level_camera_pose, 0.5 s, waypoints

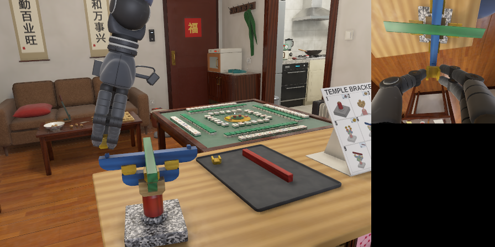R -180 181 573, -28 96 -8, 19 -2 -98, 27, tips 0 -26 176, 15 24 178, -15 24 178. Base. Camera 430, -1 27 96, 100 4 0
R455545393472596492519498402027t500500500i500500500m500500500 B500500500

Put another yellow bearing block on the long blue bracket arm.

R455546393472596492519498402012t500511497i500492498m500491498
